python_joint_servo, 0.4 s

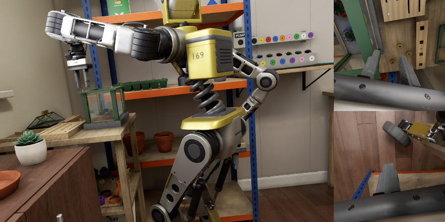R joints -58 10 4 100 -158 48 -150, -24 -270 528, -9 11 -99, 64 77 3, 0. L joints 112 30 -108 76 -70 89 -30, 526 173 1019, 0 0 -100, 95 31 0, 39. Torso joints 380. Base. Camera -469 763 1033, 63 -76 -17, -77 -62 -10
right.servo_j([-1.006, 0.179, 0.077, 1.738, -2.758, 0.843, -2.621])
right.gripper.move(0.000)
left.servo_j([1.955, 0.520, -1.884, 1.319, -1.225, 1.546, -0.518])
left.gripper.move(0.039)
torso.move(0.380)
base.move(0.000, 0.000, 0.000)

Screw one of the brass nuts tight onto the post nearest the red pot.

left.servo_j([1.860, 0.369, -1.910, 1.043, -1.229, 1.512, -0.350])
left.gripper.move(0.036)
